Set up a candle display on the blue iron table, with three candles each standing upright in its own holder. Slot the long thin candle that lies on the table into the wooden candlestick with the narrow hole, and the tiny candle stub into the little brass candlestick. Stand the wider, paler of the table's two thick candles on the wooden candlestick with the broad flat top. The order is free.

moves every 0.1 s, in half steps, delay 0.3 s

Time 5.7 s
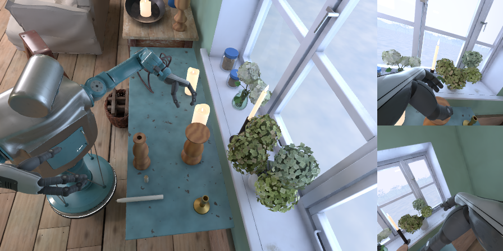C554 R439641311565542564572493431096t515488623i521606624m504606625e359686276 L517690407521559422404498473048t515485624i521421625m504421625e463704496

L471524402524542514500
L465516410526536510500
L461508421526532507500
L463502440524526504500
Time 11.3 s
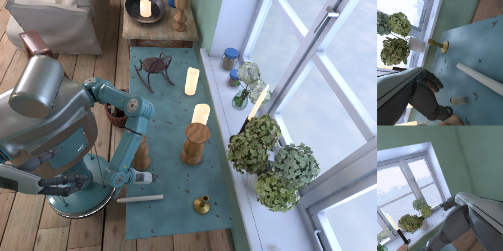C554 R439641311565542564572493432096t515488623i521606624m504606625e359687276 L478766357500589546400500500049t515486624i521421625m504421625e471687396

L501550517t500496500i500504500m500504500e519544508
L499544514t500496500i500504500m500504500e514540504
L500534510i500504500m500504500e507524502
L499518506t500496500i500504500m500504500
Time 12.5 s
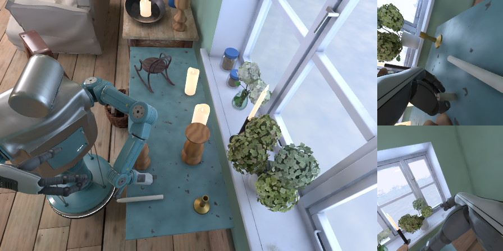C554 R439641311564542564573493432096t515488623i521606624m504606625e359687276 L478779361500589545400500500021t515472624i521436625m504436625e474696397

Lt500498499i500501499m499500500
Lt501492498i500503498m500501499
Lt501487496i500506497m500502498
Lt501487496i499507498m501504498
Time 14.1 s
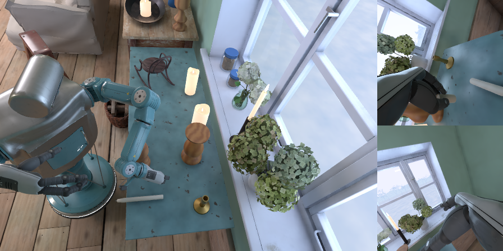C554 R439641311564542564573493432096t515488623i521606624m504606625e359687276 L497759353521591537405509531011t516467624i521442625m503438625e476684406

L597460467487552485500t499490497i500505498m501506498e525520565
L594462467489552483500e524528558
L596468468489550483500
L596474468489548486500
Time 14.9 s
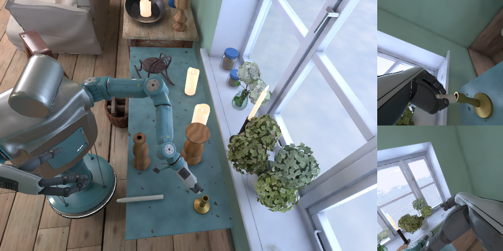C554 R439642310565542564572493431096t515488623i521606624m504606625e359687276 L537744338552585497452533581011t515467624i521443624m504438625e485689428

L505528496
L500514500
L500504500
hold
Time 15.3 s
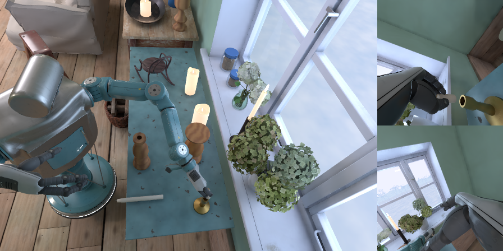C554 R439641311564542564572493432096t515488623i521606624m504606625e359686276 L546748335555583488463537585011t515467624i521443624m504438625e486696426

Li500503499m501507497
L498500501500504503500
L497504503499512508500
L498506504499520514500e499488506
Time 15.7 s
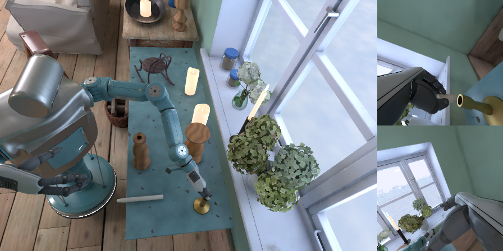C554 R439641311564542564573493432096t515488623i521606624m504606625e359686276 L546749335555583488463537585011t515467624i521443624m504438625e487696426

L500506503497514513500
L501506502
L500508500
L498508501
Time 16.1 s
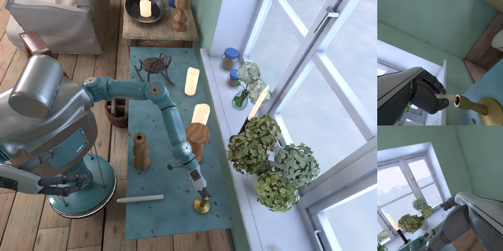C554 R439641311565542564572493431096t515488623i521606624m504606625e359686276 L545750335548586483468535588011t515467624i522443624m505438625e486695427

L498506501
L500504503
L501502502507500502500e496492493
L502500499511500504500e492480478
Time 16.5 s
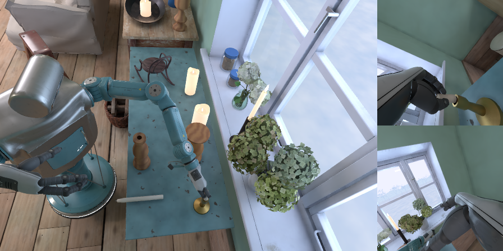C554 R439641311564542564573493432096t515488623i521606624m504606625e359686276 L545751335546587482468535588011t515467624i522443624m505438625e487696428

L502498493517500504500e487478469
L502496493518500506500
L502496493518500506500
L502496493515500506500
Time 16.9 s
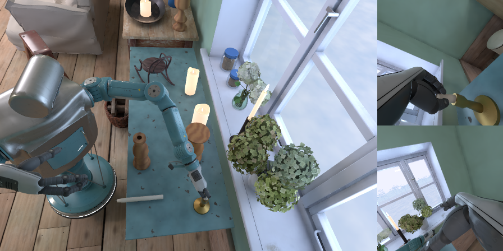C554 R439641311565542564573493432096t515488623i521606624m504606625e359686276 L545752335544589488468528590011t515467624i522443624m505438625e485693424

L502498493515500506500
L502498493514500504500
L502500493514500504500
L501500494511500504500
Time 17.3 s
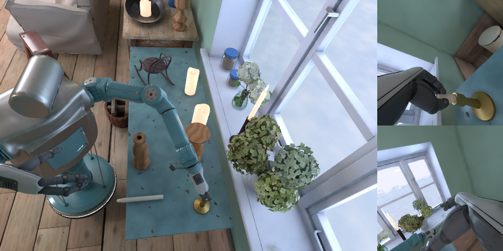C554 R439641311565542564572493432096t515488623i521606624m504606625e359686276 L546751334540591499467516593011t515467624i522443624m505438625e484693418

L501500494511500504500
L502502496510500502500
L502502493510500502500
L503502495511500504500
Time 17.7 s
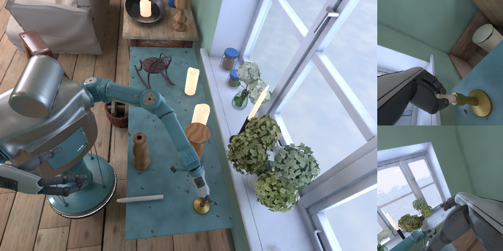C554 R439641311565542564572493432096t515488623i521606624m504606625e359686276 L546751333538592507466507594011t515467624i522443624m505438625e483696412

L501502494511500504500
L501504494507500502500
L500506497t500490497m500508496
L502506499
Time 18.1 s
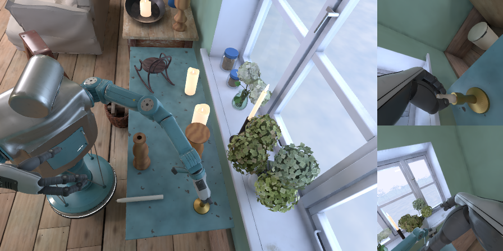C554 R439641310565542564572493431096t515488623i521606624m504606625e359686276 L546751332535593513467499594011t515467624i522443624m505438625e480699406

L502508499
L500510497
L499512498
L500514500
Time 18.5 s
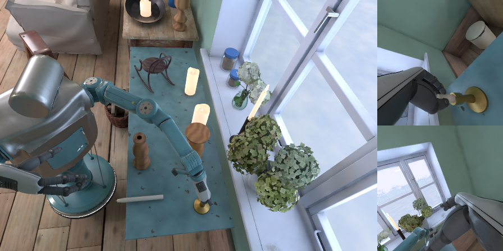C554 R439641311565542564572493432096t515488623i521606624m504606625e359686276 L546753332535593515466498594011t515467624i522443624m504438625e480700404

L500516500
L500516500
L500512500
L500512500
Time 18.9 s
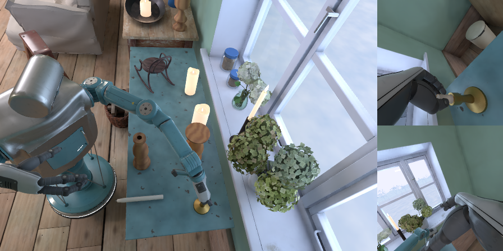C554 R439641311565542564573493432096t515488623i521606624m504606625e359686276 L546755332535593515466498594011t515467624i521443624m504439624e480701404

L500512500
L500510500
hold
hold
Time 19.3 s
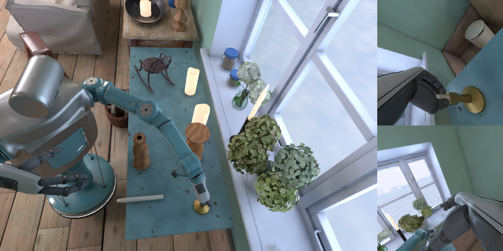C554 R439641311564542564572493432096t515488623i521606624m504606625e359686276 L546758332535593515466498594011t515467624i521443624m504439624e480703404

L500502500i499502499m500507497
L500504500501500502500t500496499i500501500m500503499
Lt500501500i501500500m500499500
Li500499500
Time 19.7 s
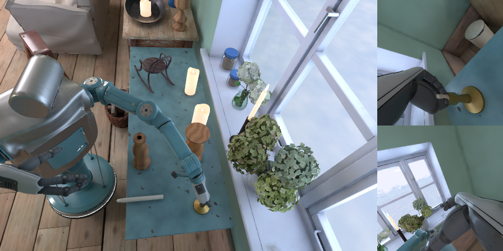C554 R439641311565542564573493432096t515488623i521606624m504606625e359686276 L546758332535593514466498594011t515467624i521443624m504439624e480703404

Lt500502500i500498500m500499500
Lt500502500i500497500m500498500
Lt500504500i500496500m500496500
Lt500510500i500488501m500490500
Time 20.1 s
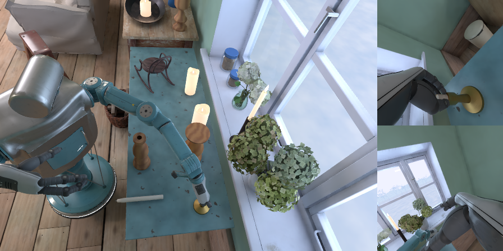C554 R439641311564542564573493432096t515488623i521606624m504606625e359686276 L546759332534593515467497594014t515469624i522442624m504437625e480703404

L500496500t500502500i500495501m500498500
L496482498t500506500i500492500m500495500
L493462498t500509500i499490500m500492500
L491442505t500515500i499484500m500485500
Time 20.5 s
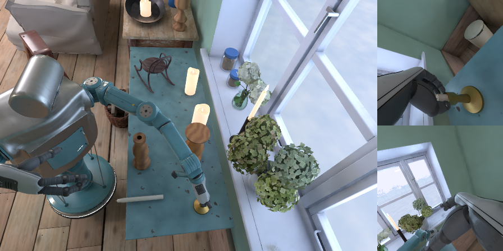C554 R439641311564542564573493432096t515488623i521606624m504606625e359686276 L546759332534593515466497594028t515475624i522434625m504430625e480703404

L490426516t500517500i500482500m500483500
L491416533500502500500t500518500i500482500m500483500
L492412548499504498500t500518500i500485500m500483500e511434564
L494412559499506498500t500518499i500486500m500483500e508436573
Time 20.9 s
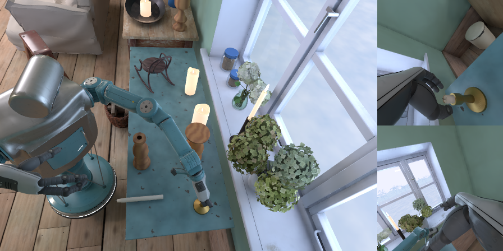C554 R439641310564542564573493432096t515488623i521606624m504606625e359686276 L545750332535593515466497594051t515486624i521420625m504419625e480699405

L495414563e504448571
L496420571501504502500i500493499e501458571
L498424577500504500500
L496436586500506500500
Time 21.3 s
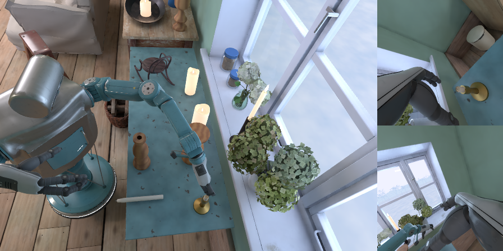C554 R439641311565542564573493432096t515488623i521606624m504606625e359687276 L543731343536592513469499595096t515509624i521398625m504397625e482686418

L498446592500506500500
L496460599502504499500
L497472603502504499500e491496593
L497484606500504500500e488506595
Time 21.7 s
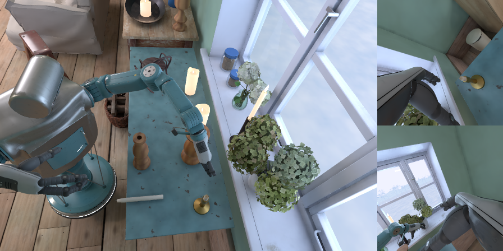C554 R439641311564542564573493432096t515488623i521606624m504606625e359687276 L543715362537592511473499596096t515512623i521396625m504394625e482678440

L498494608500504500500e486518594
L498500608500504500500e484528591
L497500606500506500500e485538582
L495502608e482550579
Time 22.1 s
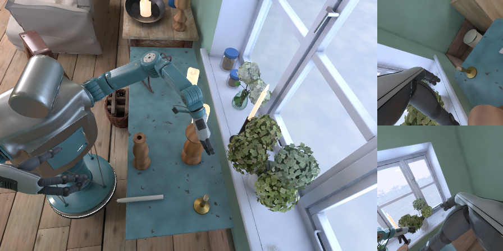C554 R439641311564542564573493432096t515488623i521606624m504606625e359686276 L542711381539592510476499597096t515512623i521396625m504394625e480678455

L496502609502504499500e479546572
L498506608502504499500
L497510606500506500500
L497518606
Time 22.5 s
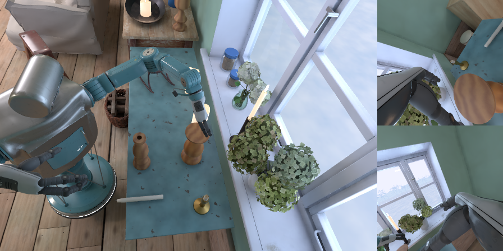C554 R439641311564542564573493432096t515488623i521606624m504606625e359686276 L541711406540591508480500598096t515512623i521396625m504394625e475689477

L498524605500504500500
L497534601502504499500
L497544598502504499500
L498554592500504500500
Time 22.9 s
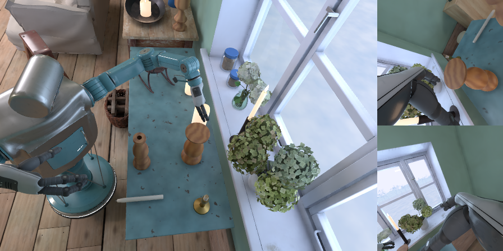C554 R439641311564542564573493432096t515488623i521606624m504606625e359686276 L540714426541591507483500598096t515512623i521396625m504394625e471696487

L500562585500504500500
L503566567502504499500
L508564548
L512556527501502502500
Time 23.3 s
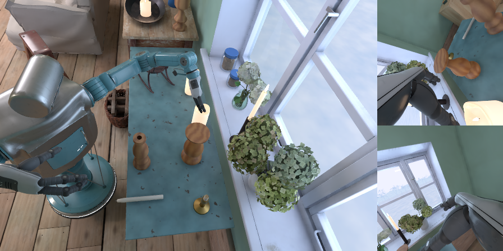C554 R439641311564542564573493432096t515488623i521606624m504606625e359686276 L540724446542591505486501599096t515512623i521396625m504394625e464708496

L512544511
L510526502500500500500
L503510500
hold
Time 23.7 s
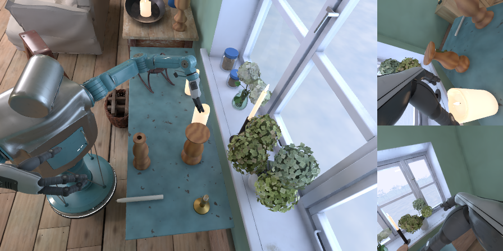C554 R439641311564542564573493432096t515488623i521606624m504606625e359686276 L542737454542591505488500599096t515512623i521396625m504394625e459714500

L500500500
hold
L503506500
L506520501
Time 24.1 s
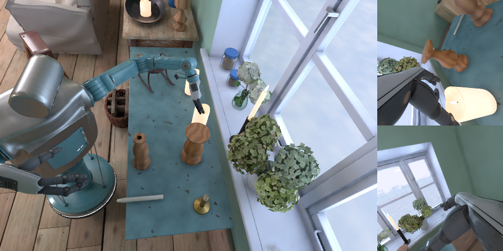C554 R439641311565542564573493432096t515488623i521606624m504606625e359686276 L542738455542590505488500599096t515512623i521396625m504394625e459714500

L510536500
L514548501
L515552503
L514552501
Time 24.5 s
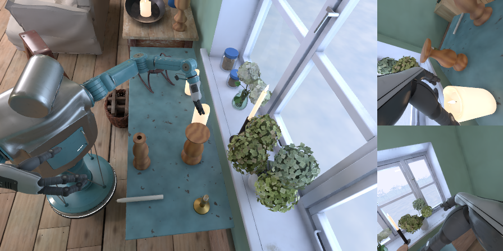C554 R439641311565542564573493432096t515488623i521606624m504606625e359686276 L543741455542590505488500599096t515512623i521396625m504394625e459714500

L513544500
L510532500
L507522502
L501510502501500502500
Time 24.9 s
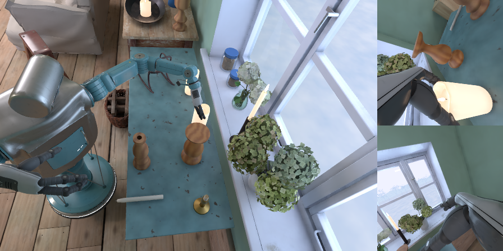C554 R439641311565542564572493432096t515488623i521606624m504606625e359686276 L546752455542591505488500599096t515512623i521396625m504394625e459714499

hold
L500500500
hold
Lt500494501i500502500m500503500
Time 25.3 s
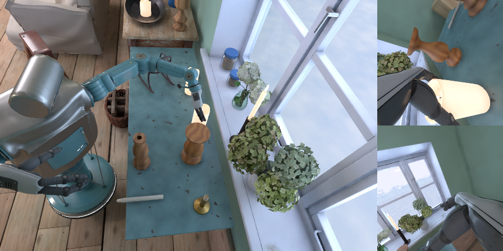C554 R439641311565542564572493432096t515488623i521606624m504606625e359686276 L547756455542591505488500599096t515512623i521396625m504394625e460714499

Lt500491501i500505500m500505500
Lt500492501i500504500m500505500
Lt500494500i500496499m500505500
Lt500499500m500505500
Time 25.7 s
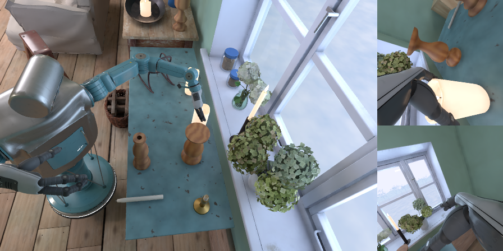C554 R439641311564542564573493432096t515488623i521606624m504606625e359686276 L547756455542591505488500599096t515509624i521399626m504395625e460714499

Lm500505500
Lm500505500
Lm500505500
Lm500505500
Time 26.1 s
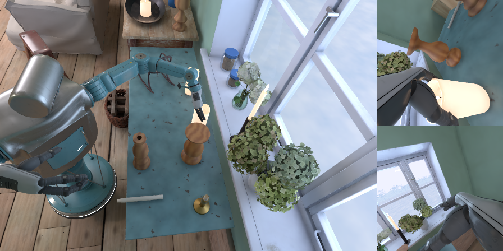C554 R439641311564542564573493432096t515488623i521606624m504606625e359686276 L547756455542591505488500599089t515504624i521398625m504402625e460714499

Lt500484501i500508502
Lt501466500i499519504m500510500
Lt502452495i499529503m500516499
L500498497m501518499
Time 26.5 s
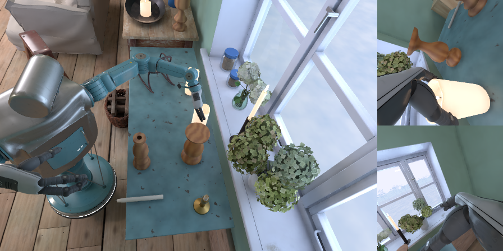C554 R439641311564542564573493432096t515488623i521606624m504606625e359686276 L547756455542591505488500599087t515504624i521397625m504406625e460714498

L502484499t502454493i499524501m501518498
L502464499
L499434496
L495408491
